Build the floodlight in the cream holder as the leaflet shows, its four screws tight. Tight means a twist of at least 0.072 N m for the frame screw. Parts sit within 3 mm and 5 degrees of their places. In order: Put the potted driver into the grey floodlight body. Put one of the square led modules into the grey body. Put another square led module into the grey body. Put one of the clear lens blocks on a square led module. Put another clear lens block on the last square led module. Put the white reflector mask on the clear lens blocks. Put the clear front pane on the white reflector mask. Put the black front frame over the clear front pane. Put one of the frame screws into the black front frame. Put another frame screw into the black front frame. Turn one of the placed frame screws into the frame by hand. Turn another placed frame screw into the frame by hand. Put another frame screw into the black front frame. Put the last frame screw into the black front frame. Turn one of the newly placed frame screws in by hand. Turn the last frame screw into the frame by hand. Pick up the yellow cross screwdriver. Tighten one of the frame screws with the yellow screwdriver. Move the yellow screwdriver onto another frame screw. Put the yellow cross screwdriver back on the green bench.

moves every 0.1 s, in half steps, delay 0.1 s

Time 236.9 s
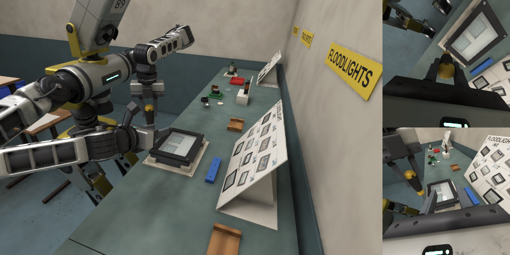C530 R479582388547528583588491453046e385565318 L465585417500600500599500516032e492524484

L500496500
L500490500
L500486500
L500486500
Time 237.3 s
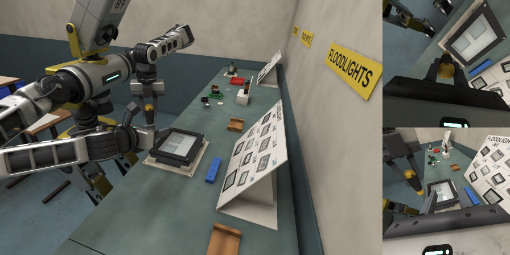C530 R479582388547528583588491453046e385565318 L465585417500600500598500520032e492523484

L502488501500498500500
L504490499500494500500
L508490496500486500500
L512492495500478500500
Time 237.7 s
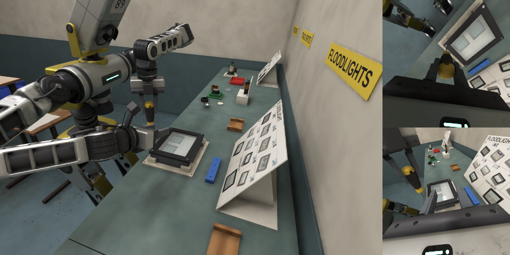C530 R479582388547528583588491453046e385565318 L465582417500600500598500522032e491522485

L518496495501470498500
L521498492501464498500e494488500
L522500490500464500500e494488500
L521500492500464500500
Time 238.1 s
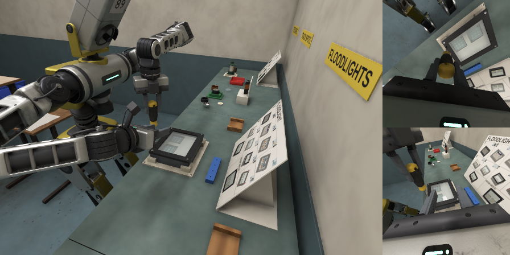C530 R479582388547528583588491453046e385565318 L469581416500600500590500543032e490521485

L523500493500462500500
L523500493500462500500
L523500493500462500500
L521500492500464500500
